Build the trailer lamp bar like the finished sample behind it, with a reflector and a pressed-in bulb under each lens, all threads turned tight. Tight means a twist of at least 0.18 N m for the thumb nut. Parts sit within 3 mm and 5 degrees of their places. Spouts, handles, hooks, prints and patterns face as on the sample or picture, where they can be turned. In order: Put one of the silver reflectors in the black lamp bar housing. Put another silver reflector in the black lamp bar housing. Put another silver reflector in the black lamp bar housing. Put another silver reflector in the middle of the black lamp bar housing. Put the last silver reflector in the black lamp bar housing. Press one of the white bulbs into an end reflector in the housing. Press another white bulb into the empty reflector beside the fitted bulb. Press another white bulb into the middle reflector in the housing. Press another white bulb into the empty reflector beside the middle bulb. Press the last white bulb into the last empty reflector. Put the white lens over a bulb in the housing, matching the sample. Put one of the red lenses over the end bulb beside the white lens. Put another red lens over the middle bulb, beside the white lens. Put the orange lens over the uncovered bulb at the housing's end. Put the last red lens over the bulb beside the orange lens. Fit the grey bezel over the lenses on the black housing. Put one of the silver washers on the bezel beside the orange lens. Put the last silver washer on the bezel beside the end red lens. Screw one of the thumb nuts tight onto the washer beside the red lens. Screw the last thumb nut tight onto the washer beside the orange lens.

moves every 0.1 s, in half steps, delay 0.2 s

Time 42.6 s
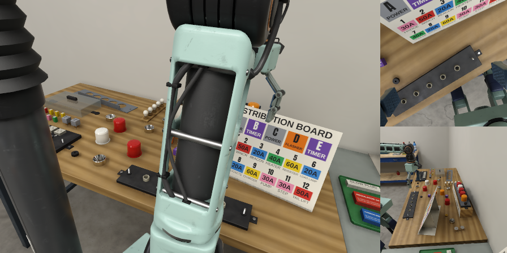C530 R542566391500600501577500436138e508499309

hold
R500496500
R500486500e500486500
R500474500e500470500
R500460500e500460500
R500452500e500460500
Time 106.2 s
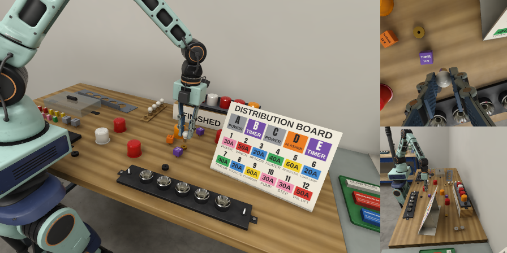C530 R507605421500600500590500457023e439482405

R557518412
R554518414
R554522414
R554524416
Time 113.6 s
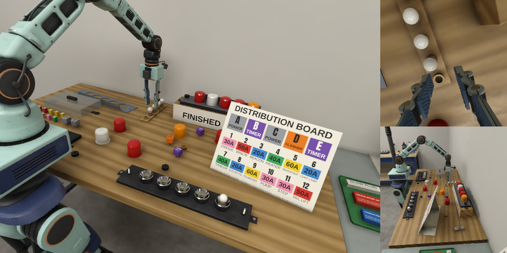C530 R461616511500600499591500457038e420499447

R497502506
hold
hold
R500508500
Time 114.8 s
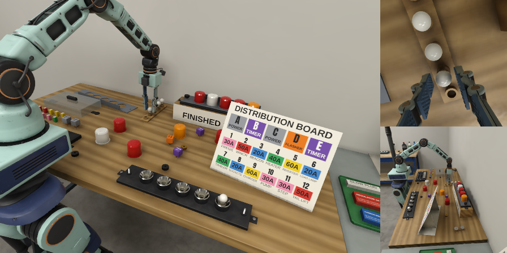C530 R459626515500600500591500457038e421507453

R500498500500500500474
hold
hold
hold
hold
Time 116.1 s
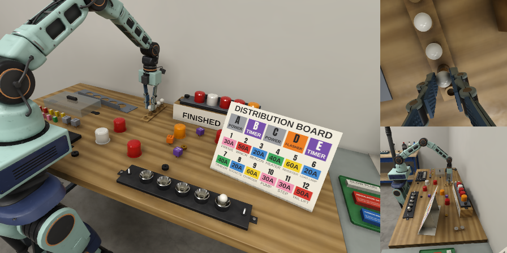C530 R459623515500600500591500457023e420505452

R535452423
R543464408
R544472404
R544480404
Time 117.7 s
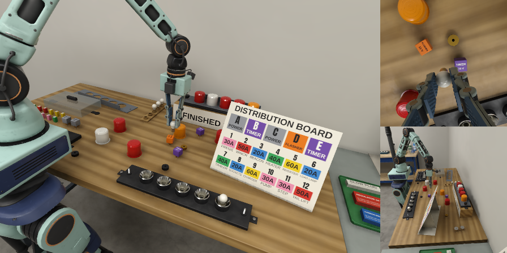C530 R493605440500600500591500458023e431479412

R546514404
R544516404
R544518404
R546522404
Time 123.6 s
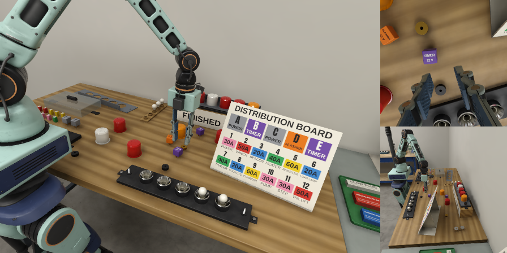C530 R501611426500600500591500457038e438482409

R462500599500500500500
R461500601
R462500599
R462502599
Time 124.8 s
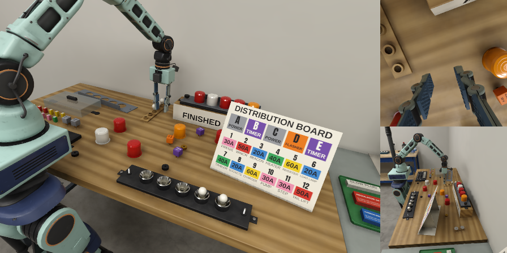C530 R475613493500600500590500457038e426494439

R464514596
R468514588
R475512567
R483508542
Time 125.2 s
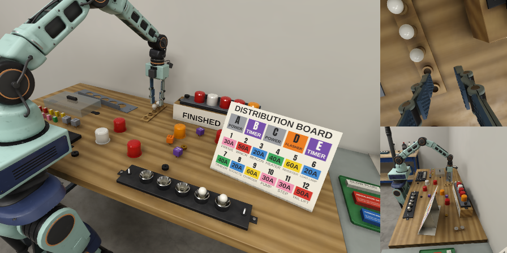C530 R467616514500600500590500457038e423505450

R493504521
hold
R500498500500500500500
hold
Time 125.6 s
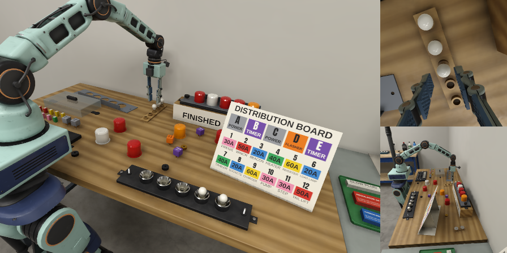C530 R463618525500600500590500457038e422512456

hold
R502510498
R502520498
R502532498
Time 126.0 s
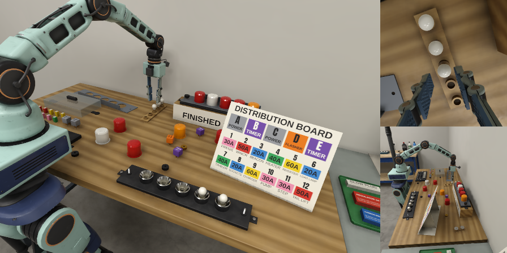C530 R463618525500600500590500457038e422512456

R500538500
R500532502
R500522500
hold
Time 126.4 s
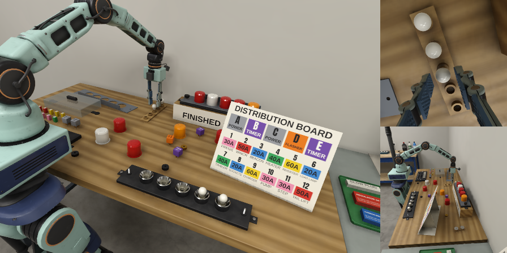C530 R463624525500600500590500457038e422515457

hold
R500500500
R500500500500500500474
hold
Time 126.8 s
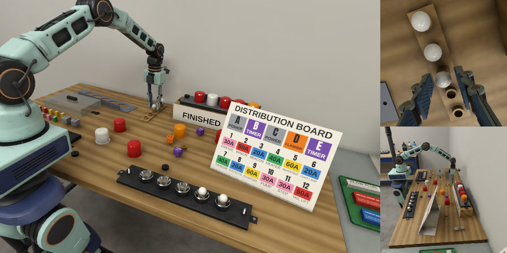C530 R463627525500600500590500457038e423517458

hold
hold
hold
hold
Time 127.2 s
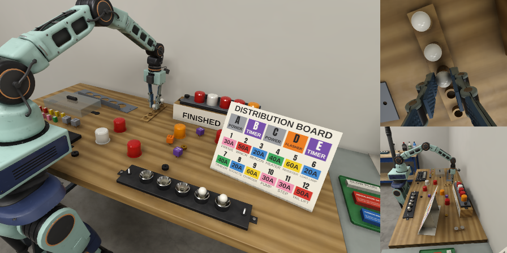C530 R463627525500600500590500457024e423517458

hold
hold
hold
hold
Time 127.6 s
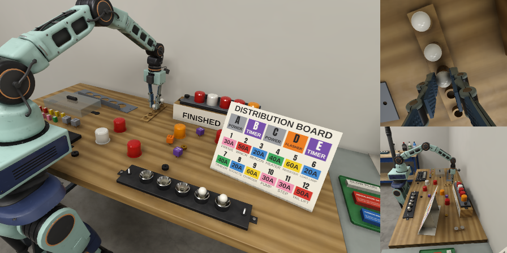C530 R463627525500600500590500457023e423517458

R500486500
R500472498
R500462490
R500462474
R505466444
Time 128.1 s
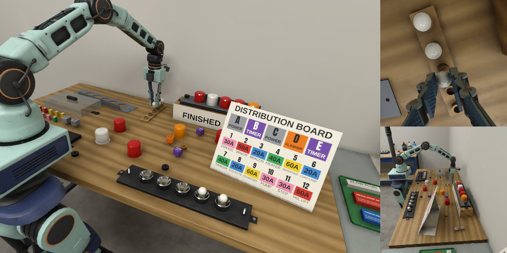C530 R463623524500600500590500457023e422515457

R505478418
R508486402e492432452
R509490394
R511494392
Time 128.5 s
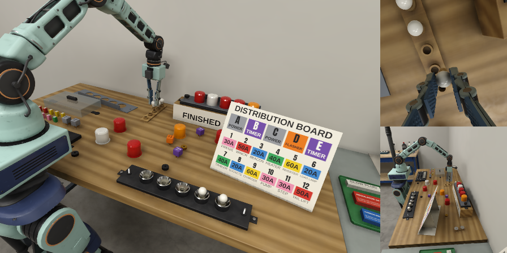C530 R464617511500600501591500457023e421503450

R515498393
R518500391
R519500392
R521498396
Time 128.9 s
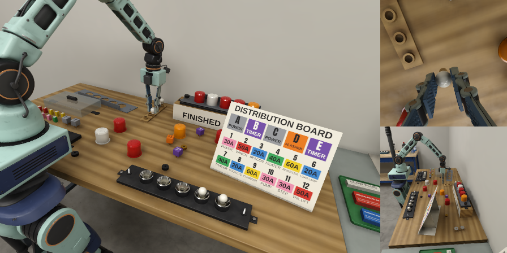C530 R467616487500600500590500457024e421490438

R523500396
R527500393
R529500393
R530500400
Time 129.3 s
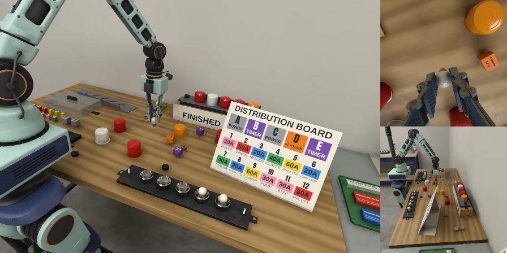C530 R472615463500600500591500457023e424483427

R532500402500500500500
R537500399
R539500399
R540500401
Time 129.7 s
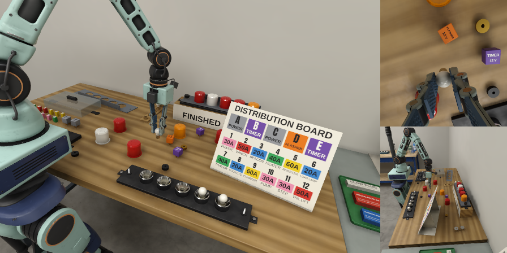C530 R479615440500600501591500458023e428479416

R542500403
R544500404
R546500402
R548500406
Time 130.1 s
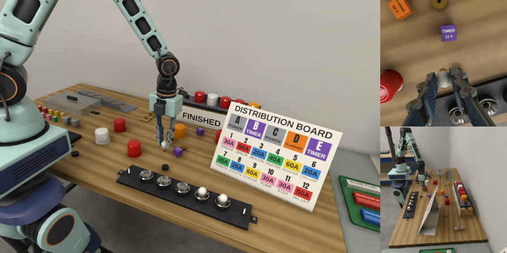C530 R488615418500600500591500458023e433478406

R551502409
R550504413
R548506417
R536508439500500500500
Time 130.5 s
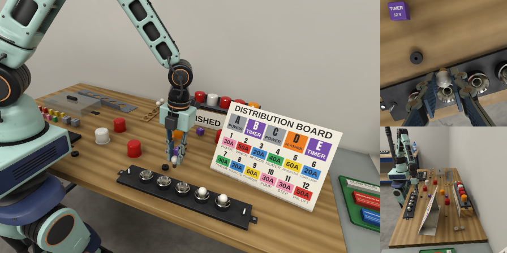C530 R499616396500600500591500458023e439480396

R524508463
R511506484
hold
R500500500
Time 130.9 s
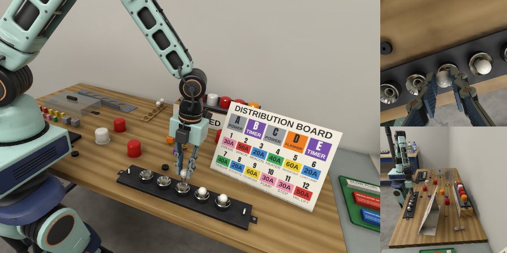C530 R506617385499600500591501458023e446483390

hold
hold
hold
R497500491
R495504483
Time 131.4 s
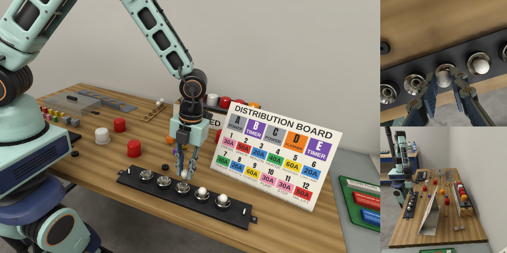C530 R506617384500600500591500458023e446484390

R497514483
R498522489
R499524496
R500520498
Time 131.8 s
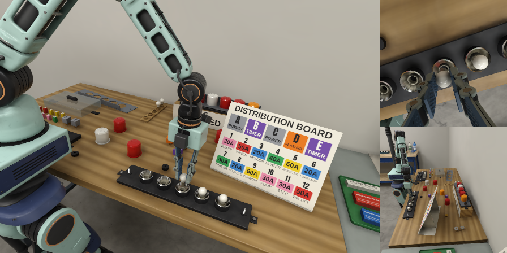C530 R506619382500600500591500458023e447484389

R500518500
R500520500
R500520500
R500518500
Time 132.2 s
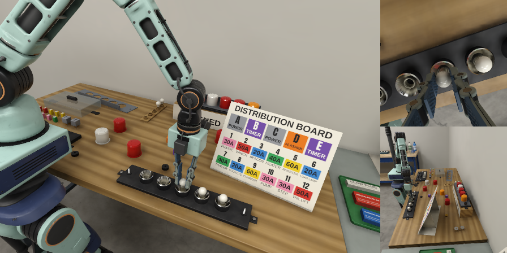C530 R505624381500600500591500458023e449486388

R500520500
R500524500
R500526500
hold
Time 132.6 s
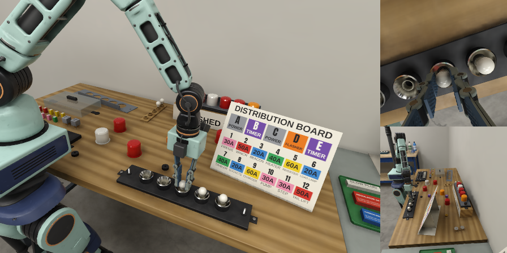C530 R505626381500600500591500458023e451488388

hold
hold
R502510500
R502500500
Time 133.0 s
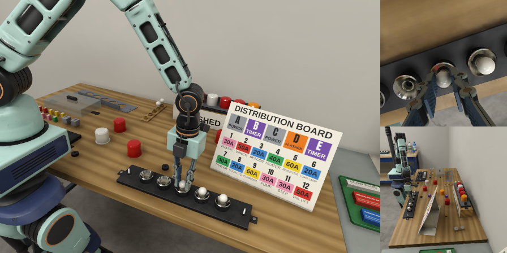C530 R505626381501600500591499458023e451488388

R502498500
R502496500
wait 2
R500500500500500500500
hold
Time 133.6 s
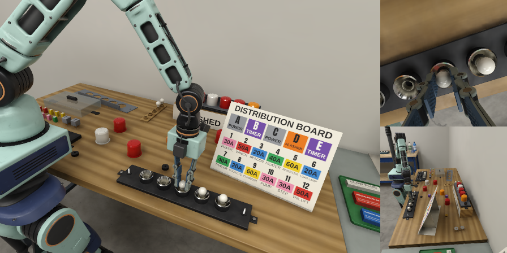C530 R505626381500600500591500458023e450487388

hold
hold
R500500500500500500500
hold
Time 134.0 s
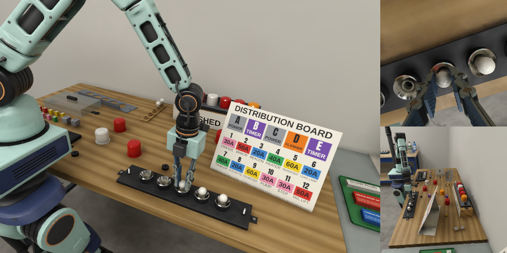C530 R505626381501600500591499458023e450487388

hold
hold
R500500500500500502510
hold
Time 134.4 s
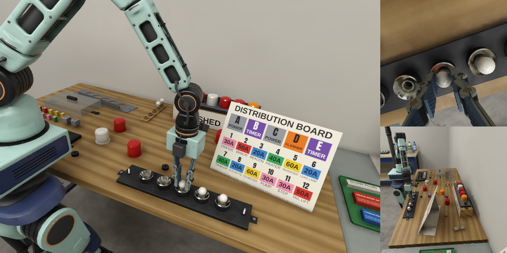C530 R505626381501600499591498458023e450487389

hold
hold
hold
hold
R502486500502500500500
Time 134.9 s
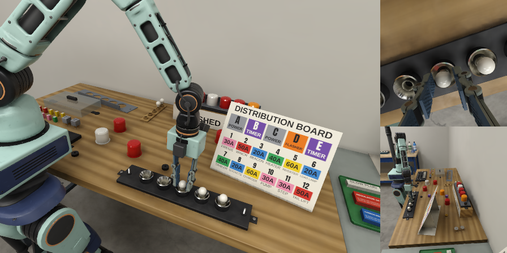C530 R505626381501600499591499458033e450487389

R502468502
R498456514
R491454533500500502505
R484456560
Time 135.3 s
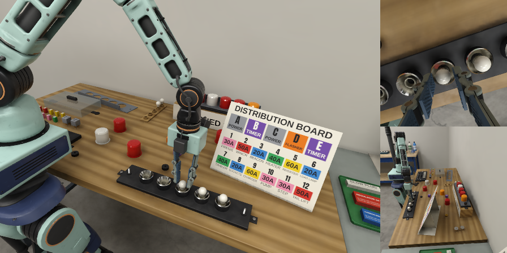C530 R505621382501600500591499457033e448485388

R478464586
R476472599
R476482599
R474488601
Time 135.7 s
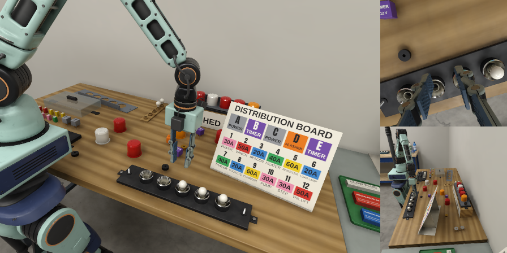C530 R502612397500600500590500457038e441480394

R474490601500500500500
R475490603
R475492603
R474496601
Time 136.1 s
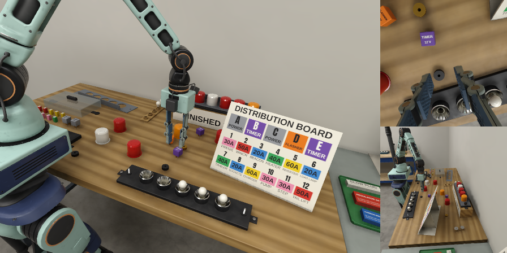C530 R496609419500600500590500457038e435478403

R476498601
R476498601
R475498603
R476500601
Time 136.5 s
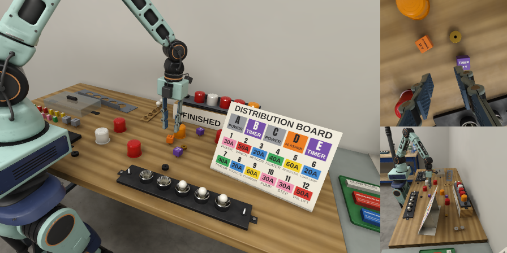C530 R491608439500600500590500457038e432479412

R473502603
R476502601
R476502601
R476506601
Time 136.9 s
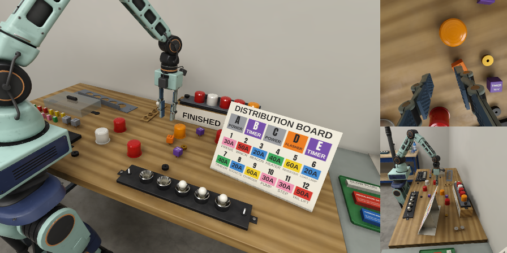C530 R484608465500600500590500457038e429483423

R475508603
R476508601
R476510599
R474512599
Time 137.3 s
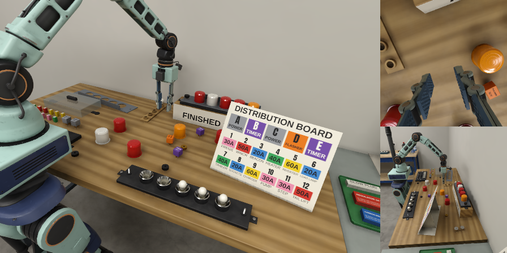C530 R479609488500600500590500457038e428490434

R473516603
R475518603
R476518601500500498500
R476520597
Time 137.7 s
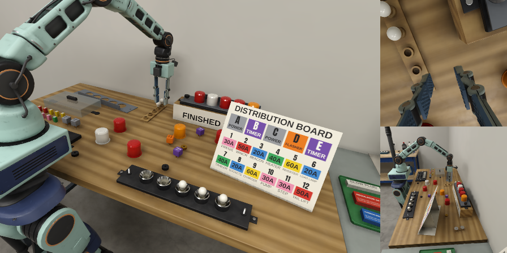C530 R473612511499600500590500457038e427502446

R480520586
R485516566
R491510545
R494504525
